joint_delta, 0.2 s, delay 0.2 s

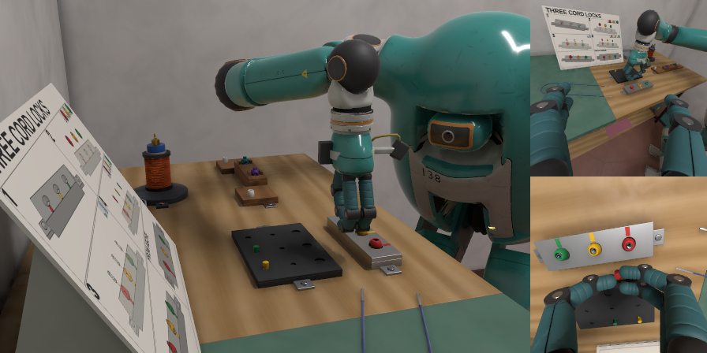R joints 107 43 -61 99 87 -100 31, 493 -35 45, 0 0 -100, 68 74 0, 3, tips 0 -11 129, 12 9 130, -12 8 130. L joints 42 52 38 117 -69 90 -112, 452 270 216, 36 -87 -33, -91 -41 8, 126, tips 0 75 145, 12 -74 147, -12 -74 147. Torso joints 355. Base. Camera 1120 312 338, -75 -60 -29, -62 78 -2

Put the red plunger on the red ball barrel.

R506453493489491499640498t500500499i500498499m500499500
